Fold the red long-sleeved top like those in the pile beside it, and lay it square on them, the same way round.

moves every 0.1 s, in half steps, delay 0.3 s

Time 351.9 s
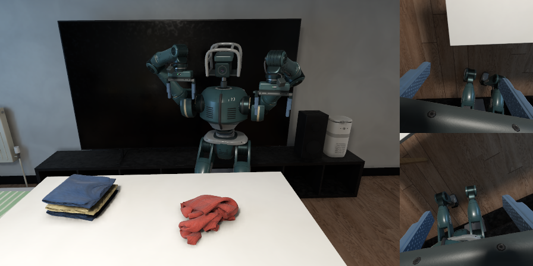C519 R476558546501600500403501522110e435522607 L571565491500600500403500523110e609533551

hold
R500496500 L500496500
R500484500e500484500 L500484500e500484500
R500468500e500466500 L500468500e500466500
R500456500e500458500 L500454500e498458499
R500450500e503458499 L500450500e496458500
R500452500e503458499 L500454500e496458500
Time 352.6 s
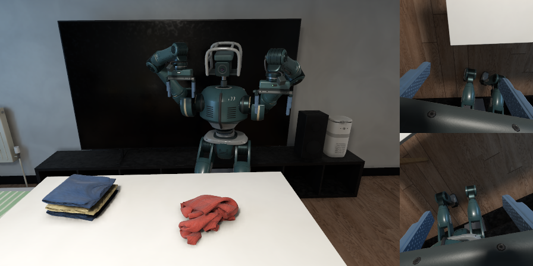C519 R476554546501600500403501522110e435518607 L571561491500600500403500523110e609530551

R500460500e500460500 L500460500e500460500
R500462500e500460500 L500460500e500460500
R500462500e500460500 L500462500e500460500
R500462500e500460500 L500462500e502460501
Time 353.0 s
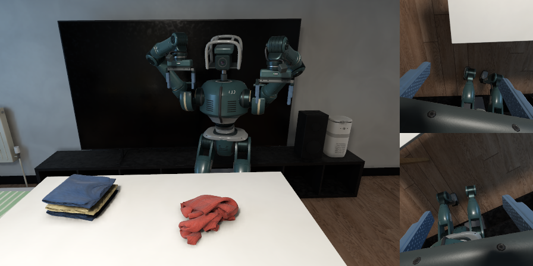C519 R476544546501600499403501522110e436509607 L571551491500600500403500523110e608520551

R500464500e498460499 L500462500e503460499
R500470500e496462500 L500470500e507462500
R500484500e497476501 L500486500e506476501
hold
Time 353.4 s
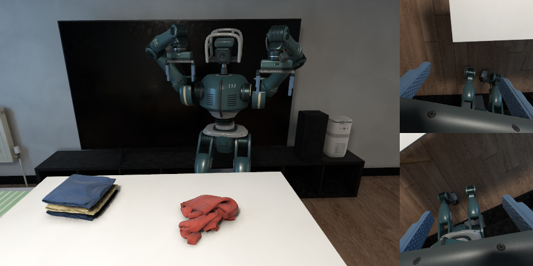C519 R476535546501600500403501522110e436500607 L571542491500600500403500523110e608511551

hold
hold
hold
hold
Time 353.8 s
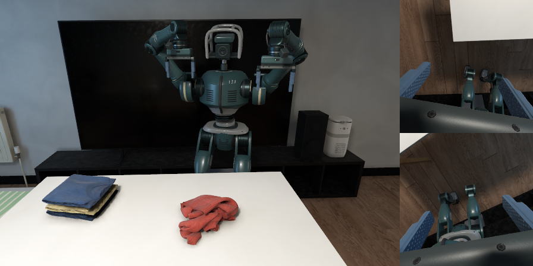C519 R476534546501600500403501523110e435497607 L571540491500600500403500523110e609508551

B503499502
B511497505
B522494510
B532491514
B540488518
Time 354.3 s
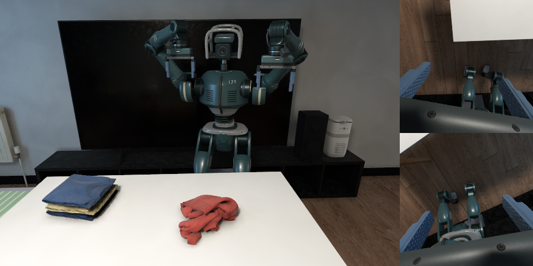C519 R476533544500600499402501522110e434497605 L571540490500600500403500522110e609508550

B548486522
B554484525
B559483526
B562483528
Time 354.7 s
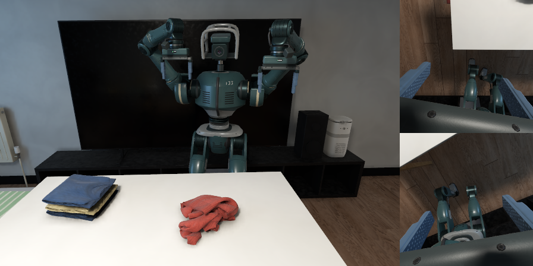C519 R472533526501600499401501516110e427497584 L570540476500600500401500517110e605508538

B563483529
B562483529
B561483528
B557484526
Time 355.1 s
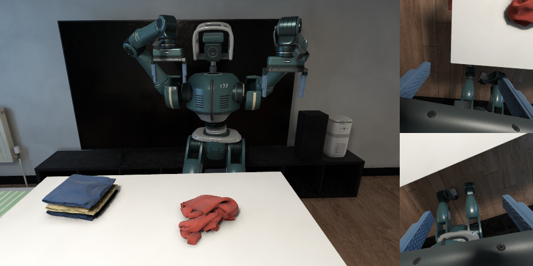C519 R468533495501600500400501508110e419497550 L570540455500600500400500508110e599508520

B552486523
B545487521
B537489517
B528492513
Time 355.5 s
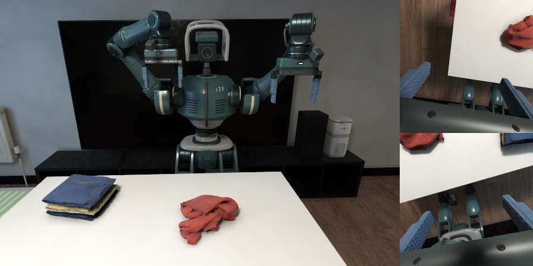C519 R466534466501600500400501500110e413497517 L571540434500600500400500500110e596508502

B519495509
B509497504
hold
hold
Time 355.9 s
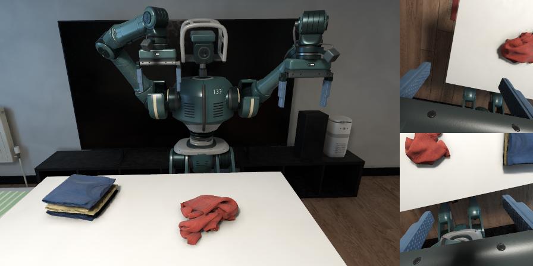C519 R467534451501600500400501495110e412497500 L573540424500600500400500496110e594508492

hold
hold
hold
hold
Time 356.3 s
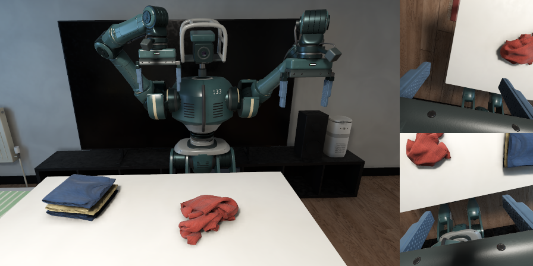C519 R467533451501600500400501495110e411497499 L573540424500600500400500496110e594508492

hold
R500502500 L484506496500496500500
R498504499500500500496 L464510491500494500496
R494506499 L443518486500490500500
R492510498500498500500 L429524483500486500500
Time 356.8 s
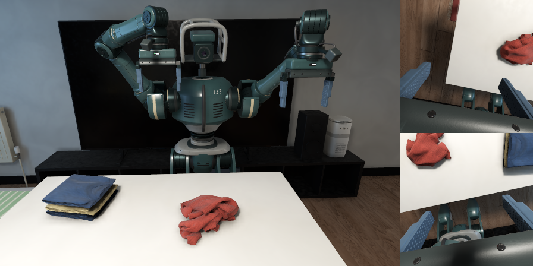C519 R467533451501600500400501495110e411497499 L573540424500600500400500495110e594508492

R493516496 L425528482500486500500
R493520496500498500496 L429532483500486500496e460500477
R493522496 L432534482500486500500e459500479
R493524496500498500497 L434534483500484500497
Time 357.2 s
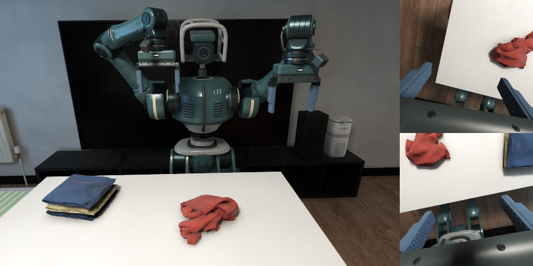C519 R466535451501600500400501495106e410498499 L562544421500600500401500488106e589509488

R491530495 L437538485500484500500
R491532492 L439540486499486502500
R492534493 L442540485499486502500
R490536494500498500496e492508498 L444542484500486500496
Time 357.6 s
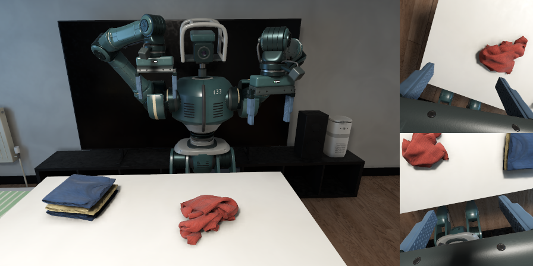C519 R464540450501600500400501493099e407500498 L544552417500600500403501475099e578510482

R488538493e490510497 L446544485500486500500
R491540492500498500497e486520488 L450546487500486500497
R491542492e486522485 L454546488500484500500
R489542491 L455548486499484502500
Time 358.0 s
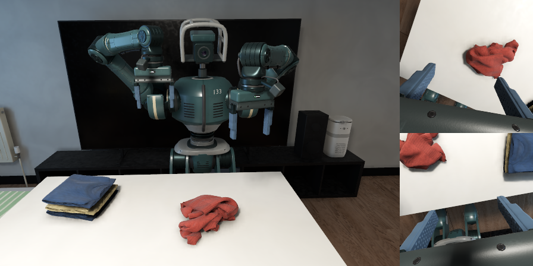C519 R462548448500600500400500492095e405502497 L532562414500600500406500465095e569514477

R489542491499498502500 L456548489499486502500
R489544491500498500492 L460550489500486500492
R488548489500496500500 L465554489498486499500e467520486
R487554486500492500494 L465558489500486500494e471526486
